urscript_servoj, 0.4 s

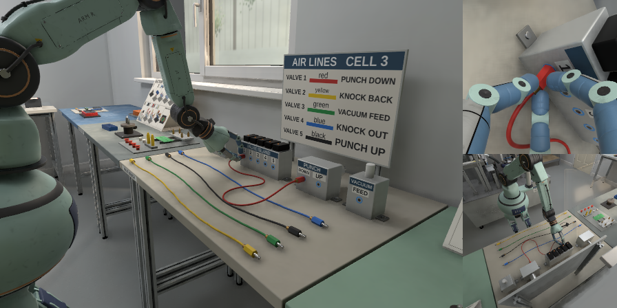R joints -16 46 110 24 -36 52, 605 133 50, 78 0 -63, 29 -89 36, 9, tips 0 -10 148, 14 8 146, -10 6 148. Torso joints 274. Base. Camera -2 -705 349, 55 79 -28, 82 -57 0
servoj([-0.2850, 0.8070, 1.9191, 0.4149, -0.6338, 0.9033])
rq_move(239)
set_thumb([0.000, -0.010, 0.148])
set_index([0.014, 0.008, 0.146])
set_middle([-0.010, 0.006, 0.148])
set_torso([0.274])
set_base([0.000, 0.000, 0.0000])

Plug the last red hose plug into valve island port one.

servoj([-0.2846, 0.8151, 1.9135, 0.4121, -0.6483, 0.9085])
rq_move(255)
set_thumb([0.000, -0.002, 0.142])
set_middle([0.002, -0.002, 0.141])
set_base([0.000, 0.000, -0.0004])
